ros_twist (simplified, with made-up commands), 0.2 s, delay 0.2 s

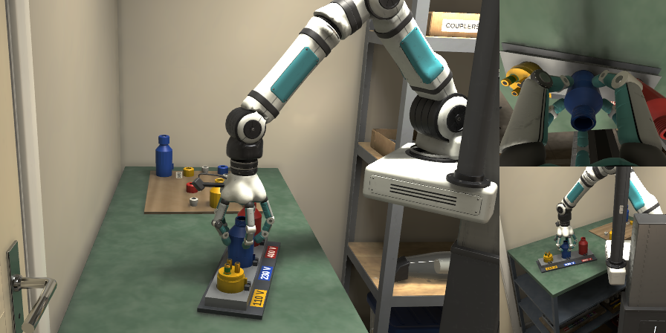R 352 441 97, 0 0 -100, -36 -93 0, 58, tips 0 -37 146, 35 -11 146, 22 31 146, -22 30 146, -35 -11 146. Base. Camera -265 1391 581, 51 -81 -27, -84 -55 4

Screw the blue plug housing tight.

twist: {linear: {x: 0.001, y: -0.003, z: 0.001}, angular: {x: -0.01, y: -0.04, z: 1.91}}
gripper: {position: 0.066}
thumb: {thumb_x: 0.000, thumb_y: -0.007, thumb_z: 0.000}
index: {index_x: -0.006, index_y: 0.003, index_z: 0.000}
middle: {middle_x: 0.000, middle_y: 0.000, middle_z: 0.000}
ring: {ring_x: 0.000, ring_y: 0.000, ring_z: 0.000}
little: {little_x: 0.000, little_y: 0.000, little_z: 0.000}
cmd_vel: {linear: {x: 0.000, y: 0.000}, angular: {z: 0.00}}
